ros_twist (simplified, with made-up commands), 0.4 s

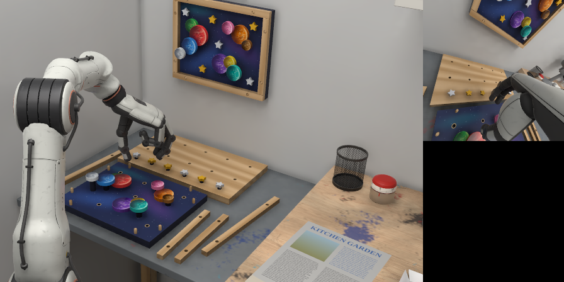R 635 228 110, -3 -1 -100, 80 -60 -1, 66, tips 22 21 177, 33 107 178, 9 110 178, -14 57 94, -30 56 84. Base. Camera -470 -688 886, 75 47 -46, 55 -84 3

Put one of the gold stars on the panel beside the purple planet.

twist: {linear: {x: 0.132, y: -0.047, z: -0.060}, angular: {x: 0.00, y: 0.01, z: 0.35}}
gripper: {position: 0.032}
thumb: {thumb_x: 0.000, thumb_y: 0.034, thumb_z: 0.000}
index: {index_x: 0.000, index_y: -0.032, index_z: 0.000}
middle: {middle_x: 0.000, middle_y: -0.039, middle_z: 0.000}
ring: {ring_x: 0.000, ring_y: 0.000, ring_z: 0.000}
little: {little_x: 0.000, little_y: 0.000, little_z: 0.000}
cmd_vel: {linear: {x: 0.000, y: 0.000}, angular: {z: 0.000}}
